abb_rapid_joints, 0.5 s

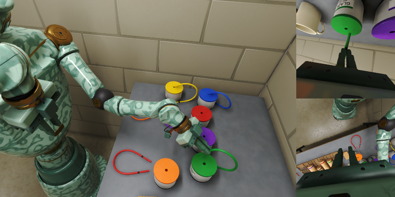R joints 133 38 -92 115 -89 111 -143, 344 -116 398, 0 9 -100, -10 99 9, 18. L joints 55 -18 13 59 153 60 152, 756 116 161, 82 -13 -56, 15 99 -1, 6. Torso joints 365. Camera 677 -288 805, -25 64 -73, 93 37 0
T_ROB_R: MoveAbsJ [133.3,37.7,-91.8,114.9,-88.9,111.2,-143.2], vmax, fine, tool0;
T_ROB_R: g_MoveTo 18.2;
T_ROB_L: MoveAbsJ [55.4,-18.1,12.7,58.7,152.6,60.0,152.1], vmax, fine, tool0;
T_ROB_L: g_MoveTo 6.4;
Set_torso [365.1];

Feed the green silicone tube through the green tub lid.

T_ROB_L: MoveAbsJ [58.0,-18.3,13.6,53.1,152.4,56.2,154.5], vmax, fine, tool0;
T_ROB_L: g_MoveTo 0.0;
